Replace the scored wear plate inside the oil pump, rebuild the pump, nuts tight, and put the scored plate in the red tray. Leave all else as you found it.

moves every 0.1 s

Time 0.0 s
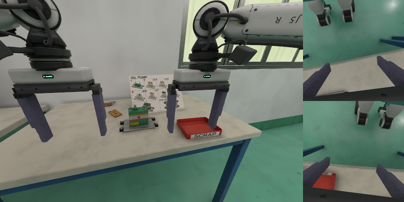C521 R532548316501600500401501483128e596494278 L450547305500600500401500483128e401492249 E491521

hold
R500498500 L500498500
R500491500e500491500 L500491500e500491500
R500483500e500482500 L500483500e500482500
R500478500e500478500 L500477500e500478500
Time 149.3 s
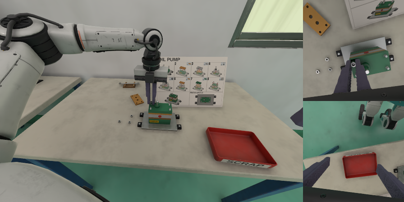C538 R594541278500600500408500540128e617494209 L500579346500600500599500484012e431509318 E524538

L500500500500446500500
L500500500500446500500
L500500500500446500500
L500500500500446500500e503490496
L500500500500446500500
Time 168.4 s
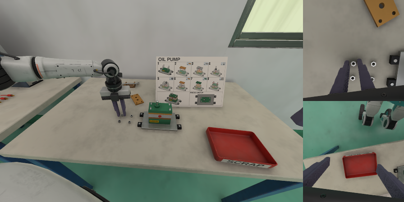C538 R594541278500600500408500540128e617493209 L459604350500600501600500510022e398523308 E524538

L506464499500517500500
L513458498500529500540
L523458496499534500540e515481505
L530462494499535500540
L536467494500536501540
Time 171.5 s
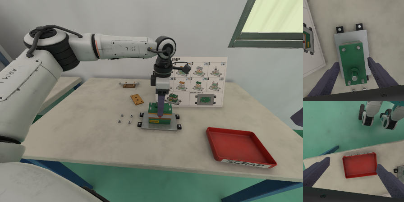C538 R594541278500600500408500540128e617494209 L511584341500600500493500400078e439514321 E524538

L500500500500500500460
hold
L500500500500500500460
L500500500500500500460
L500500500500500500490
L500500500500500500490
L500500500500500500490
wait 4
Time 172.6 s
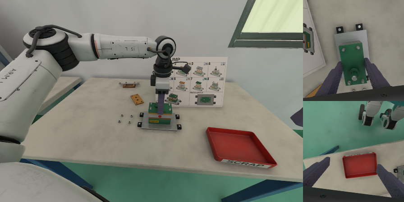C538 R594541278500600500408500540128e617494209 L511584341500600500493500400058e439514321 E524538

L500489500
L500477500
L501468500e502484494
L501464500
L501466498
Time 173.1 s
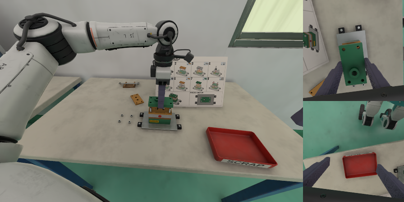C538 R594541278500600500408500540128e617493209 L511572341500600500493500400058e439509319 E524538

L503473494
L507486484
L511499473
L514512466
L515521463
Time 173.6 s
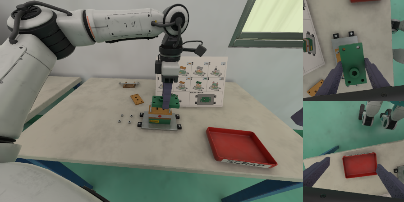C538 R594541278500600500408500540128e617493209 L515567332500600500493500400058e442506318 E524538

L515529464
L514532467e513506503
L512535470e515507503
L511537474e515510503
L508536479e514513504
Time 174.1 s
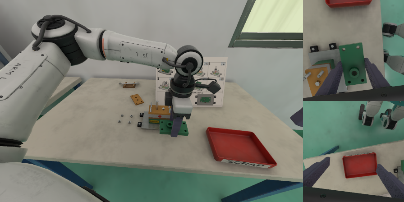C538 R594541278500600500408500540128e617494209 L523586314500600500493500400058e449510320 E524538

L506533486e512514504
L503527492e509512503
L501520495e506509502
L501509498e503504501
L500501500e501501500
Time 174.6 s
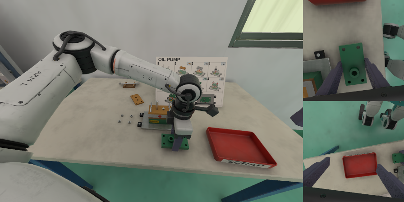C538 R594541278500600500408500540128e617494209 L525603308500600500493500400058e454516321 E524538

Le500498499
hold
hold
L500505499
L500514499500501500516
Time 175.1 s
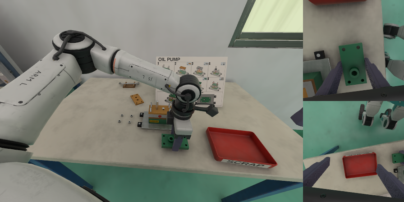C538 R594541278500600500408500540128e617493209 L526604308500600500493500400058e454516321 E524538

L499511499
hold
L500501500
hold
hold
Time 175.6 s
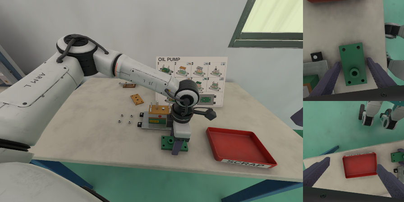C538 R594541278500600500408500540128e617493209 L525606308500600500492500400074e454518322 E524538

L500488500
L500475500
L499465502
L497460505
L495457512
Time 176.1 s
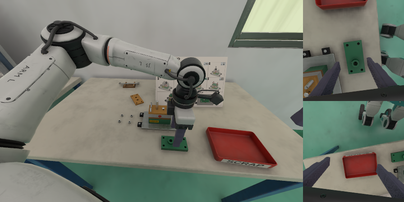C538 R594541278500600500408500540128e617494209 L525592309501600500492500400074e451512320 E524538

L492458519500500500503
L489461527
L486465532500500501500e487489496
L485470536e488491496
L484475538
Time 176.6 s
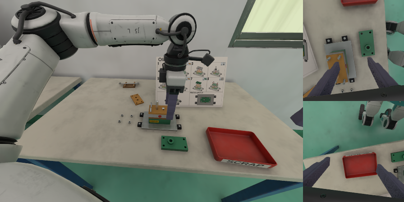C538 R594541278500600500408500540128e617493209 L518570327500600500492500400077e443506318 E524538

L484483537
L486490534
L490501525
L493509516
L497508508
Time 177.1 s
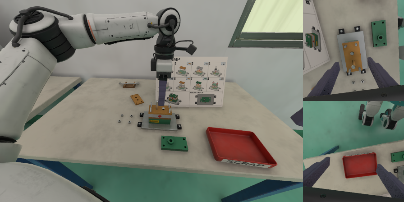C538 R594541278500600500408500540128e617494209 L511568341500600500492500400077e440508319 E524538

L499502503
hold
L500500500
L500502500
L500513500
L500524500
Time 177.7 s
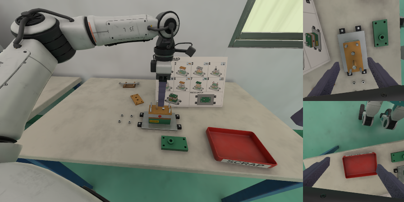C538 R594541278500600500408500540128e617494209 L511571341500600500493500400077e440509319 E524538

L500531500
L500531500
L500525500
L500517500
L500509500
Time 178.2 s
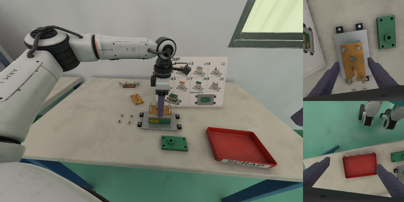C538 R594541278500600500408500540128e617493209 L511585341500600500492500400077e439515321 E524538

L500503500
hold
L500500500500499500460
L500500500500499500460
L500500500500500500460
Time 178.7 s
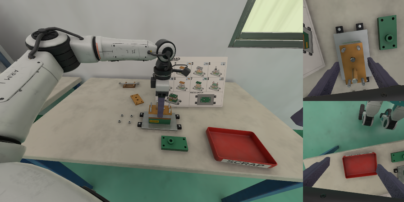C538 R594541278500600500408500540128e617493209 L511586341500600500493500400077e439515322 E524538

hold
hold
L500499500500500500460
L500499500500500500490
L500499500500500500490
L500499500500500500490
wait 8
L500487500e500491497
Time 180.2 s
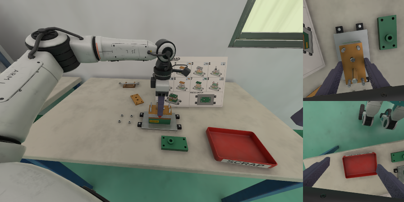C538 R594541278500600500408500540128e617493209 L511586341500600500493500400058e439515321 E524538

L500475500
L500467500
L500465500
L500467499
L498471496
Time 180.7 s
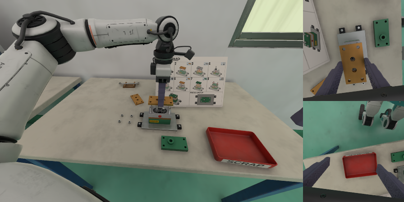C538 R594541278500600500408500540128e617493209 L511570341500600500493500400058e439508319 E524538

L492482487
L486494476
L481508468
L478518464e471503496
L477527464e473506497
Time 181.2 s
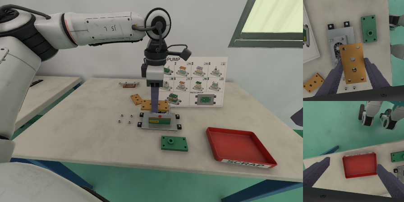C538 R594541278500600500408500540128e617494209 L504569329500600501493501400058e428507317 E524538

L479532466e478508498
L482537471
L485540475
L489539481
L493536488
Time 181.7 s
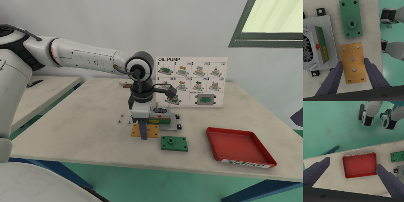C538 R594541278500600500408500540128e617494209 L494589313500600501493501400058e420514317 E524538

L496531493
L498523497
L499511499
L500502499
hold
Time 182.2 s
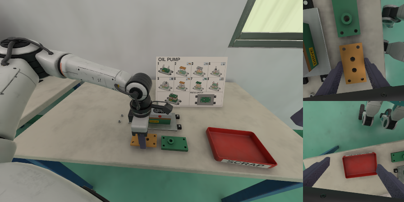C538 R594541278500600500408500540128e617494209 L493602310500600500493500400058e420519319 E524538

hold
L500507500e502501501
L500515501500500500516e503504502
L500511501e502503501
hold
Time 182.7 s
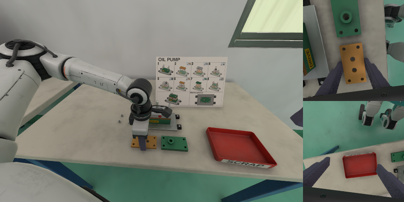C538 R594541278500600500408500540128e617494209 L493606311500600500493500400058e421520319 E524538

L500501500
hold
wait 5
L500501499
hold
hold
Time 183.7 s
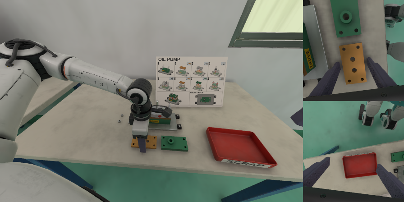C538 R594541278500600500408500540128e617493209 L493606311500600500493500400074e421520319 E524538

L500489500
L500476500
L500467500
L501463501500500500460
L503458507499500500460
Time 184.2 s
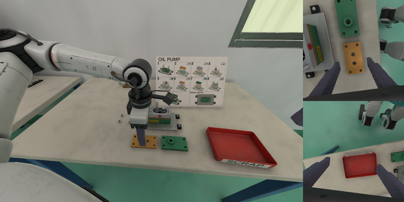C538 R594541278500600500408500540128e617493209 L493593311500600500493501400074e419515317 E524538

L506456514499500500460e504481494
L511459522500500501463
L514464529
L517470535
L518475538
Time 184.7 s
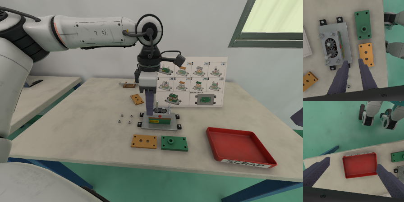C538 R594541278500600500408500540128e617493209 L501570326500600499493499400028e425508316 E524538

L518483537
L517491535
L513501528
L508508519
L504506509
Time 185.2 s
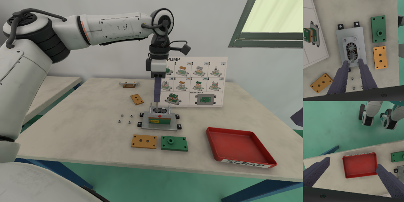C538 R594541278500600500408500540128e617493209 L507569341499600499493499400028e436508319 E524538

L501502503
hold
hold
L501511500
L501521500e498505502
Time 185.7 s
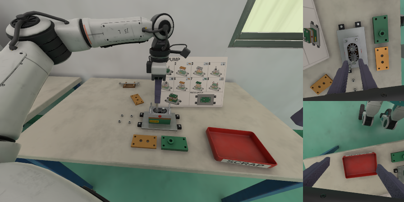C538 R594541278500600500408500540128e617494209 L508570341500600500493500400028e436509319 E524538

L500522500
L500516500
L500509500
hold
hold
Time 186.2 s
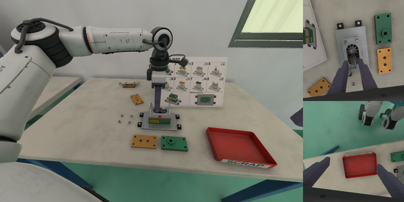C538 R594541278500600500408500540128e617494209 L508578341500600500493500400028e436512320 E524538

L500500500500500499472
hold
L500500500500500500500
hold
hold
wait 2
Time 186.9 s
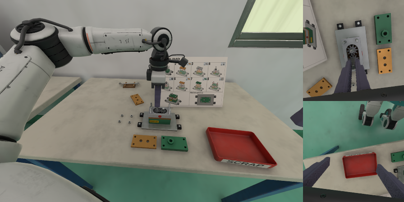C538 R594541278500600500408500540128e617494209 L508578341500600500493500400011e435512320 E524538

hold
L500488500
L500476500
L500469500
L500468499
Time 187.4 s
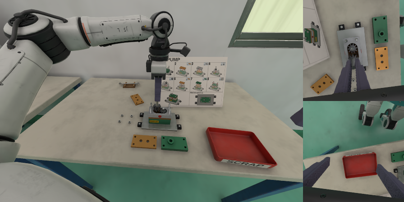C538 R594541278500600500408500540128e617494209 L508570341500600500493500400011e436509319 E524538

L500467500
L500468499
L498473496
L494481491
L488494481e484493494
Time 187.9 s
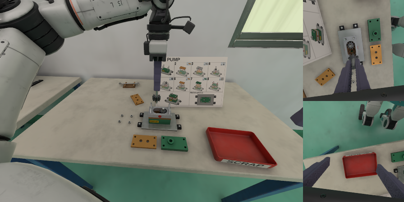C538 R594541278500600500408500540128e617494209 L506554339500600500493500400011e436503316 E524538

L482508471
L480519466
L479526465
L479531466
L481533468
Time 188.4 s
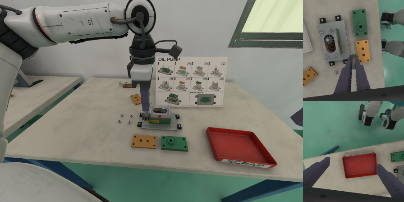C538 R594541278500600500408500540128e617493209 L495567320501600501493501400011e421506314 E524538

L484533473e482510498
L487531478
L491526485
L494521492
L497511496
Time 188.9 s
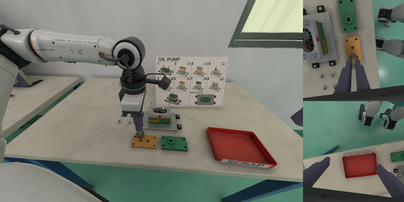C538 R594541278500600500408500540128e617494209 L489582311500600500493500400011e414511314 E524538

hold
L500499500
hold
L500501500
L501505501
L501510501
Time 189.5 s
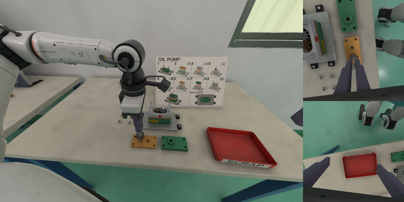C538 R594541278500600500408500540128e617493209 L489583311500600500493500400011e414512314 E524538

L500513501
L500512500
L500507500
hold
hold
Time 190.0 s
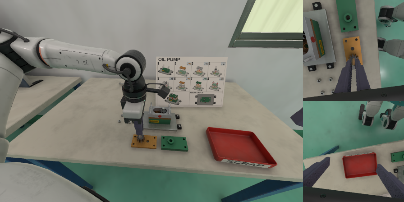C538 R594541278500600500408500540128e617493209 L489588311500600500493500400011e414514315 E524538

L500501500500500500511
hold
hold
hold
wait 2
L500493500
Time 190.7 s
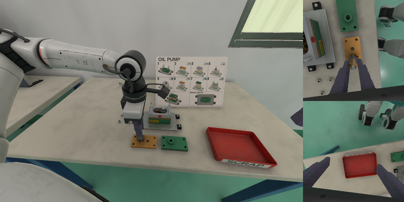C538 R594541278500600500408500540128e617494209 L489588311500600500493500400022e414514315 E524538

L500480500
L502473502e501486495
L505473506
L512477514
L524483526
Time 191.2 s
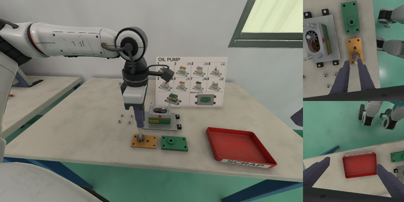C538 R594541278500600500408500540128e617494209 L492576314500600500493500400022e417509314 E524538

L532489536500500500506
L535494540
L534499539
L532504536e537501506
L526508530
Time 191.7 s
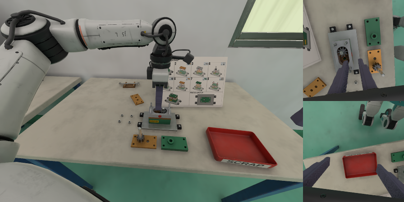C538 R594541278500600500408500540128e617493209 L510573335500600499493499400028e437509319 E524538

L519512521
L511512513
hold
hold
L500500500
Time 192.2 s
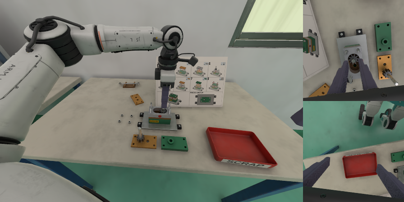C538 R594541278500600500408500540128e617493209 L515577341500600500493500400028e443511320 E524538

hold
L500506500
L500516499
L500521500
L500518500
